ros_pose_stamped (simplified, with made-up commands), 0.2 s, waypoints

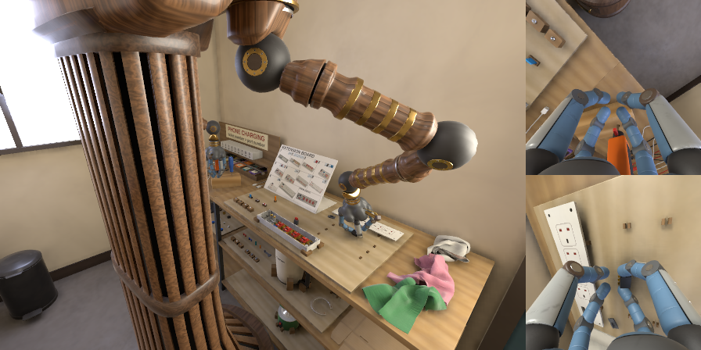R 593 -382 43, 38 -13 -92, -40 87 -28, 32, tips 0 -24 177, 26 -2 178, -2 28 178, -22 0 176. L 497 452 130, 0 0 -100, -98 18 0, 24, tips 0 22 179, 21 0 179, 0 -21 179, -22 0 179. Camera -393 -626 677, 72 58 -37, 63 -78 0
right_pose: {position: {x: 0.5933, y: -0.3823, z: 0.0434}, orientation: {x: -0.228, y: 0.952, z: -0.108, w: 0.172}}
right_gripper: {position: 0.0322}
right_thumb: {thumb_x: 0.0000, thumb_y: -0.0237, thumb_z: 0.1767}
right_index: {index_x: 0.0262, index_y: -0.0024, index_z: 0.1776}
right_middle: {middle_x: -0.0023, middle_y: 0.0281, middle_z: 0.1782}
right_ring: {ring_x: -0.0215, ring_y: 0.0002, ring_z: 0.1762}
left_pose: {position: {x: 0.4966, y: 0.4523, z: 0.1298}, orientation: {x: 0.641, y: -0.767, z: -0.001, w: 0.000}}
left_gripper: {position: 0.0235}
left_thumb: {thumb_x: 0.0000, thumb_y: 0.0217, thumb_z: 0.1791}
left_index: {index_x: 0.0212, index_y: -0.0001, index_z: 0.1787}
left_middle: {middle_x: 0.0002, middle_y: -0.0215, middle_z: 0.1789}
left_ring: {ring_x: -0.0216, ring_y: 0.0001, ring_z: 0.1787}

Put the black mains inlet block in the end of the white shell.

right_pose: {position: {x: 0.5888, y: -0.3811, z: 0.0456}, orientation: {x: -0.223, y: 0.937, z: -0.140, w: 0.230}}
right_gripper: {position: 0.0177}
right_thumb: {thumb_x: 0.0000, thumb_y: -0.0243, thumb_z: 0.1768}
right_index: {index_x: 0.0230, index_y: 0.0003, index_z: 0.1762}
right_middle: {middle_x: 0.0003, middle_y: 0.0240, middle_z: 0.1765}
right_ring: {ring_x: -0.0219, ring_y: 0.0003, ring_z: 0.1760}
left_pose: {position: {x: 0.4965, y: 0.4523, z: 0.1299}, orientation: {x: 0.641, y: -0.767, z: -0.001, w: 0.000}}
left_gripper: {position: 0.0237}
left_index: {index_x: 0.0207, index_y: -0.0002, index_z: 0.1784}
left_middle: {middle_x: 0.0002, middle_y: -0.0216, middle_z: 0.1789}
left_ring: {ring_x: -0.0216, ring_y: 0.0000, ring_z: 0.1787}
